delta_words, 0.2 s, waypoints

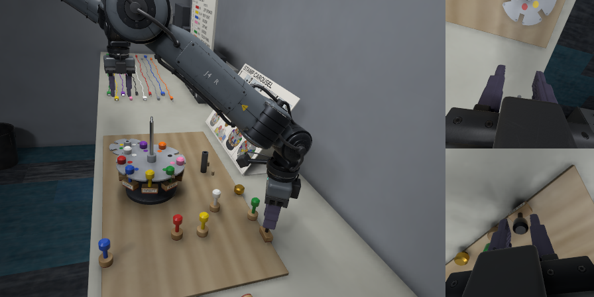R 167 467 544, 0 100 0, -19 0 -98, 31. L -316 367 1012, 0 100 0, -92 0 -39, 42. Base. Camera 537, 5 48 88, 99 -11 0

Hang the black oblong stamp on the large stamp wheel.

R down 1 tipaway 0 close 31 L right 0 B500500500
